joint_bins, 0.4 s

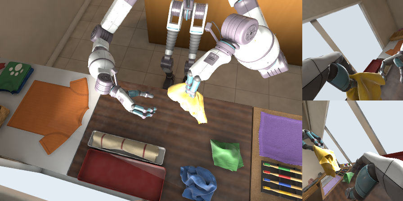R joints 61 37 -32 97 108 -49 13, 728 -39 987, -32 88 -35, 91 39 15, 60, tips 22 18 153, 30 98 155, 6 99 155. L joints 82 36 -25 120 51 -87 22, 736 133 1188, 31 -15 -94, -83 43 -34, 0, tips 22 -43 154, 32 -62 155, 5 -62 155. Torso joints 435. Base. Camera 1101 118 1812, -42 -17 -89, -26 96 -7

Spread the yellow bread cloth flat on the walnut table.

113 115 137 123 155 140 133 129 128 128 128 128 128 128 128 128 128 132 125 128 121 139 132 115 1 128 128 128 128 128 128 128 128 128 128 128 128 128
